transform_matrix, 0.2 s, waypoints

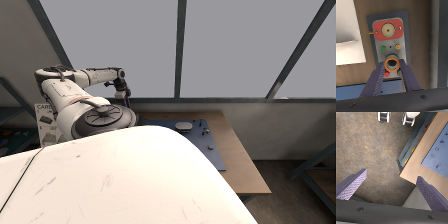R 441 5 423, 0 0 -100, 0 100 0, 128. L 52 754 112, 0 0 -100, 33 95 0, 39. Base. Head 70 38. Camera 99 81 586, 27 74 -62, 94 -34 0
right matrix: -1.000 0.000 0.000 0.441 0.000 1.000 0.001 0.005 0.000 0.001 -1.000 0.423; gripper: 0.128
left matrix: -0.945 0.326 0.005 0.052 0.326 0.945 -0.005 0.754 -0.006 -0.003 -1.000 0.112; gripper: 0.039
base: 0.000 0.000 0.000
head: 1.220 0.662

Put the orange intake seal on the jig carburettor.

right matrix: -1.000 0.000 0.000 0.441 0.000 1.000 0.001 0.004 0.000 0.001 -1.000 0.423
left matrix: -0.945 0.326 0.000 0.051 0.326 0.945 0.002 0.755 0.000 0.002 -1.000 0.105; gripper: 0.037
head: 1.219 0.662
